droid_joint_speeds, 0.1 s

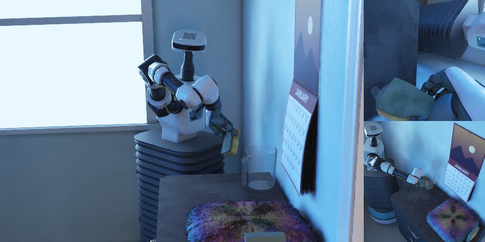R joints -27 142 67 0 90 -21, 545 -315 1086, 52 49 -70, -85 29 -43, 36, tips 15 17 125, 21 69 126, 4 66 126, -12 60 122, -28 61 110. Torso joints 225. Camera 1654 -1702 1605, -67 69 -25, 72 69 -3

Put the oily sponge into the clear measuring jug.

[0.07, 0.00, 0.25, 0.58, -0.29, 0.66, 0.78, 0.000, 0.000, 0.000, 0.000, 0.000, 0.000, 0.000, 0.000, 0.000, 0.000, 0.000, 0.000, 0.000, 0.000, 0.000, 0.000]
